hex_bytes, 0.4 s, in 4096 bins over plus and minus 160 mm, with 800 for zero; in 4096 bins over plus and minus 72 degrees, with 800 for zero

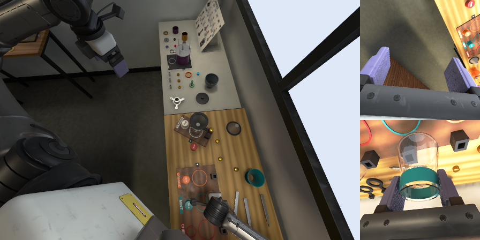R 179 775 -124, 26 97 2, -7 0 100, 55. L -216 340 325, 0 100 0, 77 0 -64, 94. Base. Head 40 69. Camera 962, 0 93 36, 100 0 0

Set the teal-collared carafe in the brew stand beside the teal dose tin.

A546CF9AB81C80787E78D800800800800800800000800800800800800
